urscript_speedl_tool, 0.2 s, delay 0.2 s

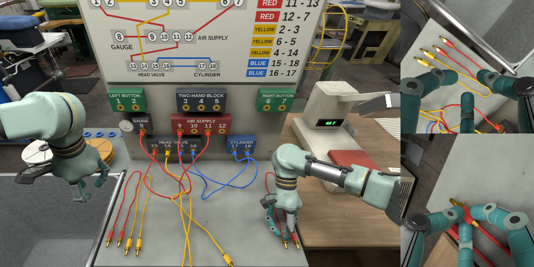R 261 636 264, -1 81 -59, 2 59 81, 11, tips 0 -13 146, 13 6 146, -13 5 146. L -287 433 294, -13 99 5, -93 -14 34, 27, tips 0 22 147, 18 -11 146, -18 -10 146. Base. Head 0 40. Camera 1533, 0 65 76, 100 0 0

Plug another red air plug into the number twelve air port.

speedl(in_tool([0.002, -0.038, -0.050, 0.00, 0.00, 0.00]), a=5) # right
rq_move(255) # right
set_thumb([0.000, 0.000, 0.000]) # right
set_index([0.000, 0.000, 0.000]) # right
set_middle([0.000, 0.000, 0.000]) # right
speedl(in_tool([-0.001, -0.001, 0.000, 0.00, 0.00, 0.00]), a=5) # left
rq_move(206) # left
set_thumb([0.000, 0.000, 0.000]) # left
set_index([0.000, 0.000, 0.000]) # left
set_middle([0.000, 0.000, 0.000]) # left
set_base([0.000, 0.000, 0.00])
set_head([0.00, 0.00])
